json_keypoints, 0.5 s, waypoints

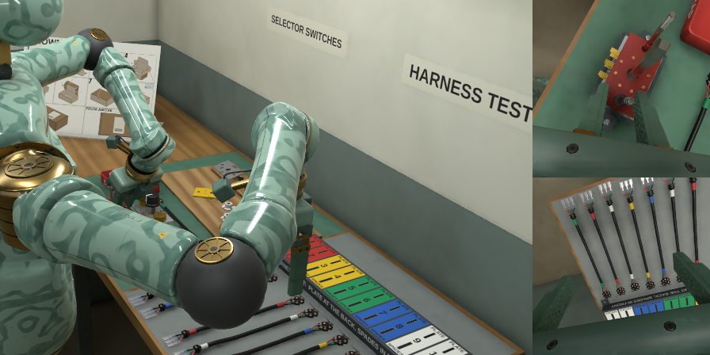R 380 -322 234, 0 0 -100, 0 100 0, 110. L 337 270 67, -17 50 -85, 95 31 -1, 28. Base. Camera -77 -1044 764, 47 78 -41, 87 -49 6
{"right": {"points": [380.2, -322.3, 353.5, 380.0, -386.9, 233.3, 380.6, -256.9, 233.7]}, "left": {"points": [356.6, 210.0, 168.7, 359.5, 277.6, 66.7, 313.6, 262.7, 66.9]}, "base": [0.0, 0.0, 0.000]}

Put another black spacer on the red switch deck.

{"right": {"points": [380.3, -322.3, 353.5, 380.0, -386.9, 233.3, 380.7, -256.9, 233.7]}, "left": {"points": [356.7, 211.4, 208.6, 359.5, 278.9, 106.5, 313.6, 264.0, 106.8]}, "base": [-0.1, -0.1, 0.000]}
